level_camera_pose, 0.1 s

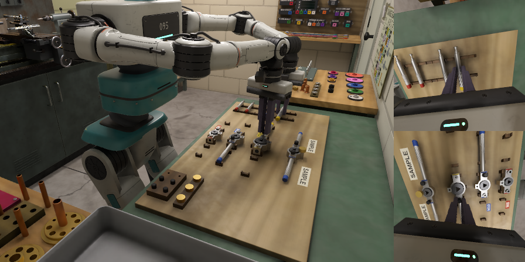R 220 411 839, 0 100 0, -75 1 67, 12. L 341 443 1073, 0 100 0, 90 0 -43, 15. Base. Camera 483, 0 45 90, 100 0 0
R555603460500600500425501567012 L585611518500600500590500457015 B500500500

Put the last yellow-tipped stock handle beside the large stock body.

R555603460500600500425500566027 L585611518500600500590500457008
